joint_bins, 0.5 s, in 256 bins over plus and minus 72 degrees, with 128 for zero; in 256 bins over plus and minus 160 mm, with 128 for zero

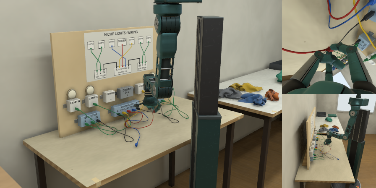R joints 74 4 92 0 -101 30, 141 -384 82, -18 -56 -81, -17 -79 58, 21, tips 0 29 106, 12 7 149, -12 7 149. Torso joints 839. Base. Camera 151 1479 735, 4 -96 -28, -100 -4 -1

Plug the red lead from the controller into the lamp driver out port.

124 117 161 117 115 77 11 128 128 128 128 128 128 128 128 128 128 128 128 128
